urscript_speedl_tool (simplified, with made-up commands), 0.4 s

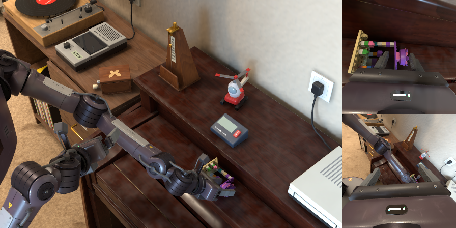R -225 934 878, 17 44 88, 91 -42 3, 110. L 128 1334 1031, 72 60 36, 54 -15 -83, 58. Camera 2141, -3 69 72, 100 4 0

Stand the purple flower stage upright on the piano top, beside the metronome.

right: speedl(in_tool([0.000, 0.000, 0.000, 0.00, 0.00, 0.00]), a=5)
right: rq_move(0)
left: speedl(in_tool([-0.002, 0.000, 0.005, 0.00, 0.00, 0.00]), a=5)
left: rq_move(204)
